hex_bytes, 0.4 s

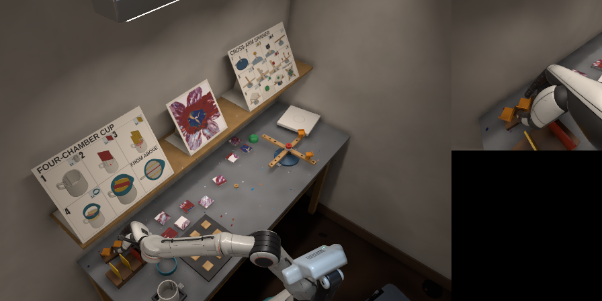R -449 1346 806, -71 70 -3, 3 7 100, 26, tips 21 34 176, 21 100 178, 9 62 105, -14 57 94, -30 56 84. Base. Camera 2202, 0 70 71, 100 0 0

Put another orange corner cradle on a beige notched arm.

800800800800800800DCB7FF83D8008067BE802800800800800800800800800800800800800
